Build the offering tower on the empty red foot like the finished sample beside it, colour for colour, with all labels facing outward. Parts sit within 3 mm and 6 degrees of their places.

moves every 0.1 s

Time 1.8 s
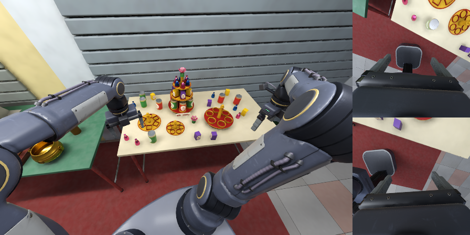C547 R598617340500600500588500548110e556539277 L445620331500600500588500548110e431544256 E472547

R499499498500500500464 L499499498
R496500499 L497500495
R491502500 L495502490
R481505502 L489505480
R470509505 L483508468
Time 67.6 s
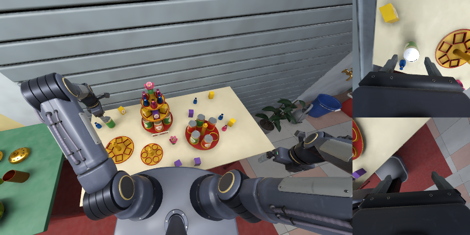C556 R609651280500600500595500469110e572536240 L380675359500600500551500414074e412567307 E500556

L500508500
L500516499
L501521499
L501522499
L500521499
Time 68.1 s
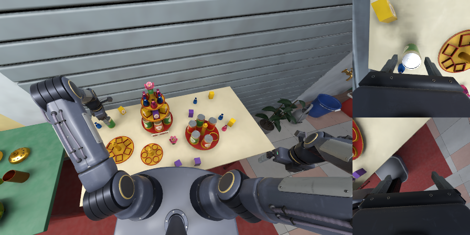C556 R609651280500600500595500469110e572536240 L380685359500600500551500414074e410572310 E500556

L500517499
L500511499
L500505499
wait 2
L500499499500500500474
hold
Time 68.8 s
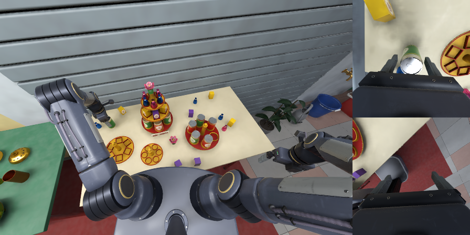C556 R609651280500600500595500469110e572536240 L380689359500600500551500414074e409575311 E500556

hold
hold
hold
hold
hold
hold
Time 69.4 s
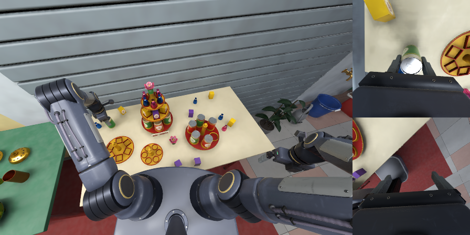C556 R609651280500600500595500469110e572536240 L380689359500600500551500414053e409575311 E500556

L500493499
L500486499
L500475499
L501468499
L501471499
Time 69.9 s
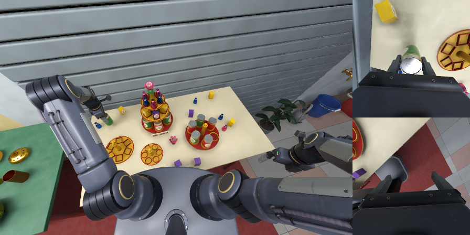C556 R609651280500600500595500469110e572536239 L380678359500600500551500414053e411570308 E500556

L500481499
L500491499
L500496500
hold
L500499499500500501500
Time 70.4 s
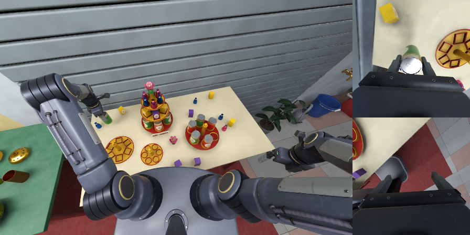C556 R609651280500600500595500469110e572536240 L380675359500600500551500414053e411567307 E500556

hold
L501499499500500500500
L501498499
L502493499
L506487497
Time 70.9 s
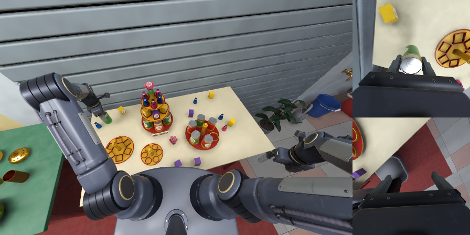C556 R609651280500600500595500469110e572536239 L381674359500600500551500414053e412567306 E500556

L515480493500501500500
L526475488500503500500
L536474484500509500500e518472481
L543474481500514500500e519471477
L547477480500516500500e517474476
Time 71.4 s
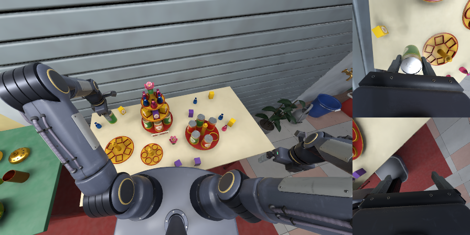C556 R609651280500600500595500469110e572536240 L398661352499600500538500407053e419554297 E500556

L549479481500516499500
L550482482499516499500
L549483482499516500500
L550485483500517500500
L551487484500516499500
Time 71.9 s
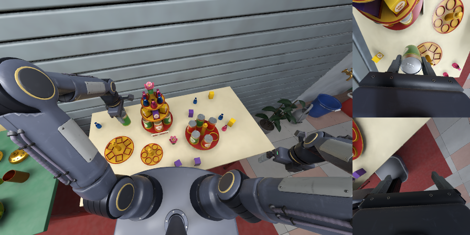C556 R609651280500600500595500469110e572536240 L425653343500600500507500400053e426543285 E500556

L551488485500516499500
L553489485500517500500
L553491486500516500500
L553492487499516500500
L553493488499517500500
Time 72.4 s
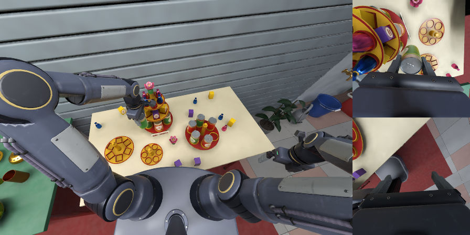C556 R609651280500600500595500469110e572536240 L454648336499600500477499403053e432540280 E500556

L554494489500517499500e519498502
L553495491500516499500
L554495491500516500500
L554496492500516500500
L554497493500516499500
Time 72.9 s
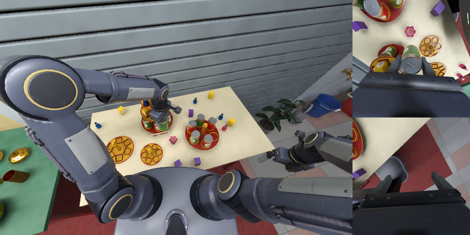C556 R608651280500600500595500469110e572536240 L483646332499600499449499414053e443539283 E500556

L552497494500516499500
L554496494500517499500
L553496495500516500500
L553496496500516500500
L554495497500516499500
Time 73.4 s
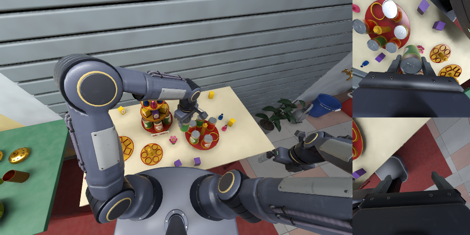C556 R608651280500600500595500469110e571536240 L509645331499600499427499432053e458543290 E500556

L553494498501516499500
L552493500501516499500e534513508
L552493501500516499500e536516508
L553496502500516499500
L551501503500516500500
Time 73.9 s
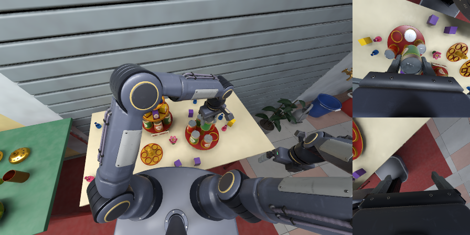C556 R608651280500600500595500469110e571536240 L541642332500600499408499460053e476552296 E500556

L547511504501516500500
L539523504501515499500
L529537503500515499500
L519546503500515499500
L510548502500515499500
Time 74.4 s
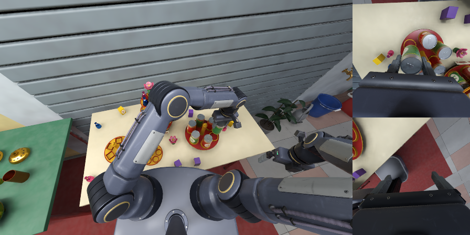C556 R608651280500600500595500469110e571536239 L558660334499600499401499488053e493569303 E500556

L504545500501513499500
L501536499501508499500
L499526499500503500500
L498518500
L498514500
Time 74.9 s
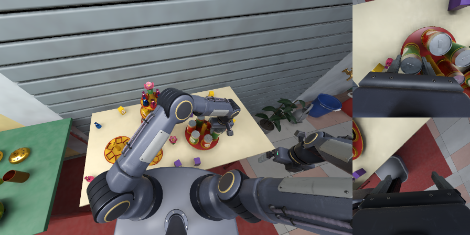C556 R608651280500600500595500469110e571536239 L559677334500600499400500498053e497578306 E500556

L499513499
L499510499
L499505499
hold
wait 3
L498499499
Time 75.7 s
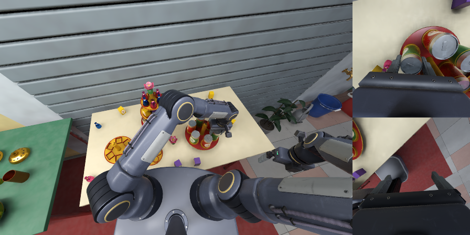C556 R608651280500600500595500469110e571536239 L559681334500600500400500498053e498581307 E500556

hold
hold
hold
L499499499500500500510
hold
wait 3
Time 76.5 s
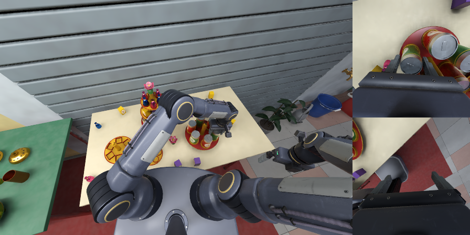C556 R608651280500600500595500469110e571536239 L559681334500600499400500498063e498581307 E500556

hold
L499496499
L499491499
L499483499
L499474499
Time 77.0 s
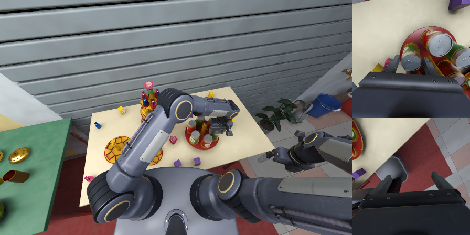C556 R608651280500600500595500469110e571536239 L559676334500600499400500498063e497579307 E500556

L493471497501497500500
L483475494501492500500
L470481491500487500485
L457486488500484500500
L450491486500482500500e470466488
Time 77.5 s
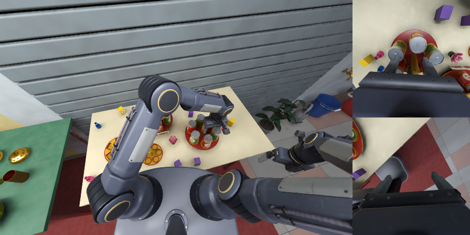C556 R608651280500600500595500469110e571536239 L545665330500600501403500478060e487564303 E500556

L448494486500481500500e471469486
L446496486500481500500e471473487
L447498487499482500500e472477488
L446500488499481501500e472480488
L446501489500481501500e472482488
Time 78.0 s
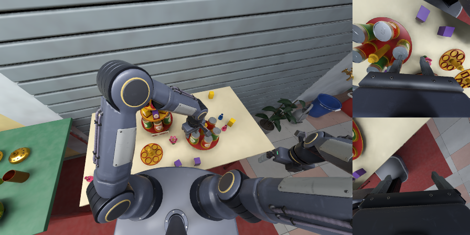C556 R608651280500600500595500469110e571536240 L517664323500600500417500445048e471550296 E500556

L446501491500482500500e472484488
L447501492500482500500
L446502493500482501500
L446503495500482501500
L447503496500482500500
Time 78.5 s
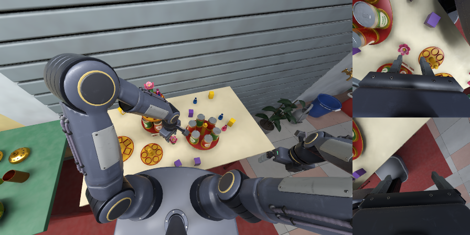C556 R608651280500600500595500469110e572536240 L488665320500600500440500420048e456543290 E500556

L446503497500481500500
L446503497500482500500
L447504497500482501500
L446504497500482501500
L445504498500481500500
